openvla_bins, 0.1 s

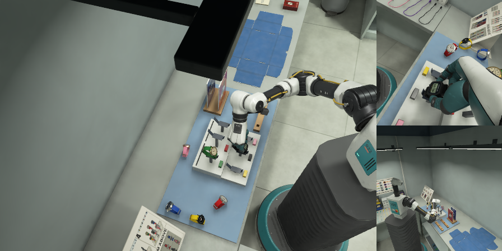R 246 90 1371, 29 53 80, -36 83 -42, 16, tips 15 25 124, 16 68 125, 6 45 63, -10 42 56, -22 42 51. Base. Camera 1397, -7 -49 -87

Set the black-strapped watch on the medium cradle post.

127 129 129 128 128 128 2 128 128 128 128 128 128 128 128 128 128 128 128 128 128 128 128 128 128
